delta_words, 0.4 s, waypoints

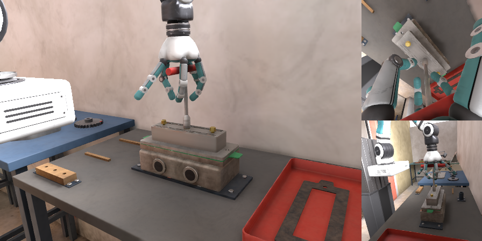R -5 127 702, 0 100 0, 76 0 -65, 41, tips 0 -30 147, 117 -27 127, 17 24 147, -22 12 144, -113 -37 129. Camera 350, -1 27 96, 100 4 0

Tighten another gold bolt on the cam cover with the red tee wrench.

R right 12 up 22 near 8 ccw 6 open 3t500500500i496491503m500500500r504511502l499500499
